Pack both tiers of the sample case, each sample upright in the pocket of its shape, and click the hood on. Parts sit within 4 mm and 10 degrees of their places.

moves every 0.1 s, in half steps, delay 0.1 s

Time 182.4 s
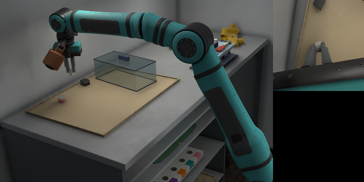C524 R426649653501599515600500490014

R667462596500558498500
R667466596500558498500
R667470596502558498500
R667474596502558498500
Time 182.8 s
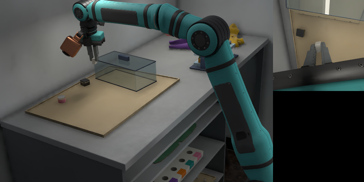C524 R451643667505599513592500461014

R667476596502558498500
R667480596502560500500
R667482596502558500500
R667486596500560500500
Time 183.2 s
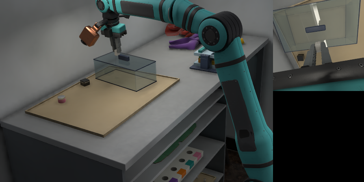C524 R476640682509599511576500436014

R667488596500558498500
R667490596500558498500
R667492596502558498500
R667492596502558498500
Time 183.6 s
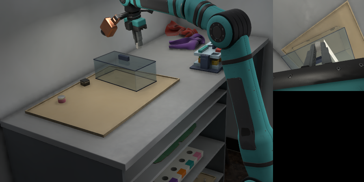C524 R504638698512599507550500414014

R667494596502558498500
R667498596502558498500
R667500596502558498500
R667504596502560500500
